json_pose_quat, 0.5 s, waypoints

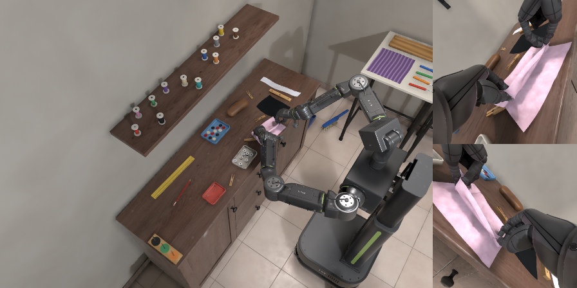R 604 -177 261, 19 1 -98, 98 10 19, 0, tips 14 37 102, 20 47 105, 5 45 103, -8 36 47, -18 35 42. L 639 -36 261, 16 -12 -98, -77 61 -20, 0, tips 11 -37 105, 22 -39 104, 5 -42 107, -8 -36 47, -18 -35 43. Base. Camera 69 959 1903, 38 -41 -83, -80 -60 -7
{"right": {"position": [0.604, -0.177, 0.261], "rotation": [0.065, 0.669, 0.737, 0.069], "gripper": 0.000, "thumb": [0.014, 0.037, 0.102], "index": [0.020, 0.047, 0.105], "middle": [0.005, 0.045, 0.103], "ring": [-0.008, 0.036, 0.047], "little": [-0.018, 0.035, 0.042]}, "left": {"position": [0.639, -0.036, 0.261], "rotation": [0.046, -0.435, 0.895, -0.089], "gripper": 0.000, "thumb": [0.011, -0.037, 0.105], "index": [0.022, -0.039, 0.104], "middle": [0.005, -0.042, 0.107], "ring": [-0.008, -0.036, 0.047], "little": [-0.018, -0.035, 0.043]}, "base": [0.000, 0.000, 0.000]}

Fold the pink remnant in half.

{"right": {"position": [0.582, -0.177, 0.246], "rotation": [0.085, 0.666, 0.735, 0.095], "thumb": [0.014, 0.044, 0.100], "index": [0.018, 0.041, 0.102], "middle": [0.005, 0.042, 0.102], "little": [-0.018, 0.035, 0.043]}, "left": {"position": [0.607, -0.034, 0.245], "rotation": [0.057, -0.431, 0.893, -0.118], "thumb": [0.015, -0.060, 0.094], "index": [0.016, -0.029, 0.100], "middle": [0.004, -0.029, 0.099], "little": [-0.018, -0.034, 0.043]}}
